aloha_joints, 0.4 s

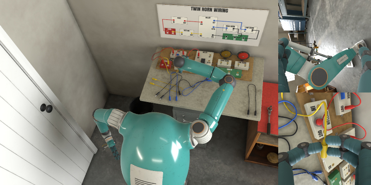R joints 121 50 -69 103 -115 89 -90, 608 -40 968, 59 1 -81, 80 -18 58, 5, tips 0 -12 129, 12 9 130, -12 10 130. L joints 46 56 -112 53 -20 69 -1, 23 370 455, -68 -63 -38, 24 29 -93, 126, tips 0 75 145, 12 -74 147, -12 -74 147. Torso joints 362. Base. Camera -509 -291 2340, 50 29 -82, 29 -94 -16
[0.797, 0.976, -1.958, 0.925, -0.355, 1.212, -0.021, 1.00, 0.000, 0.075, 0.145, 0.012, -0.074, 0.147, -0.012, -0.074, 0.147, 2.108, 0.866, -1.206, 1.796, -2.004, 1.557, -1.579, 0.04, 0.000, -0.012, 0.129, 0.012, 0.009, 0.130, -0.012, 0.010, 0.130, 0.362, 0.000, 0.000, 0.000]

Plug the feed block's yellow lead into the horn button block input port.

[0.797, 0.976, -1.958, 0.926, -0.355, 1.212, -0.021, 1.00, 0.000, 0.075, 0.145, 0.012, -0.074, 0.147, -0.012, -0.074, 0.147, 2.059, 0.750, -1.214, 1.780, -2.344, 1.530, -1.061, 0.00, 0.000, -0.008, 0.126, 0.012, 0.005, 0.128, -0.012, 0.006, 0.128, 0.362, 0.000, 0.000, 0.000]
